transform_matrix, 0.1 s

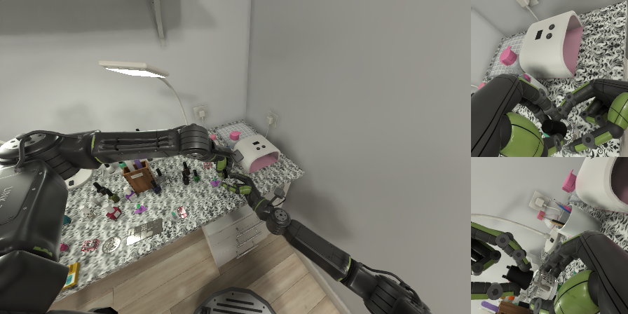R 472 88 869, 9 99 14, 99 -7 -16, 30, tips 17 21 125, 23 66 125, 7 66 125, -10 43 56, -22 42 51. L 473 94 911, -3 -1 -100, -96 28 3, 14, tips 15 -31 124, 24 -59 125, 6 -60 125, -10 -43 56, -22 -42 51. Base. Head 7 42. Camera 105 10 1330, 73 9 -67, 12 -99 0
right matrix: 0.146 0.985 0.088 0.472 -0.147 -0.066 0.987 0.088 0.978 -0.157 0.136 0.869; gripper: 0.030; thumb: 0.017 0.021 0.125; index: 0.023 0.066 0.125; middle: 0.007 0.066 0.125; ring: -0.010 0.043 0.056; little: -0.022 0.042 0.051
left matrix: -0.283 -0.959 -0.035 0.473 -0.959 0.284 -0.015 0.094 0.024 0.029 -0.999 0.911; gripper: 0.014; thumb: 0.015 -0.031 0.124; index: 0.024 -0.059 0.125; middle: 0.006 -0.060 0.125; ring: -0.010 -0.043 0.056; little: -0.022 -0.042 0.051
base: 0.000 0.000 0.000
head: 0.120 0.739

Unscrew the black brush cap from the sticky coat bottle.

right matrix: 0.108 0.943 0.316 0.470 -0.186 -0.293 0.938 0.088 0.977 -0.160 0.143 0.869; gripper: 0.015; thumb: 0.021 0.060 0.109; index: 0.021 0.048 0.119; middle: 0.006 0.048 0.117; little: -0.021 0.041 0.052
left matrix: -0.060 -0.998 -0.037 0.473 -0.998 0.061 -0.024 0.093 0.027 0.035 -0.999 0.910; gripper: 0.000; thumb: 0.017 -0.053 0.116; index: 0.022 -0.048 0.121; middle: 0.005 -0.047 0.119; little: -0.021 -0.042 0.051
head: 0.118 0.738
